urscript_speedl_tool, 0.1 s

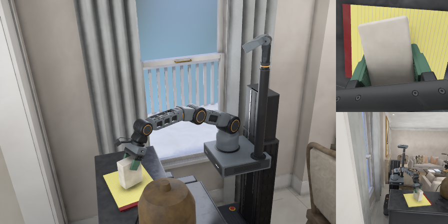R -221 771 1184, -38 87 -31, -65 -1 76, 55. Camera 891, -2 40 92, 100 5 0

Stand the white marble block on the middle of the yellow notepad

speedl(in_tool([-0.027, 0.002, 0.044, 0.00, 0.00, 0.00]), a=5)
rq_move(132)
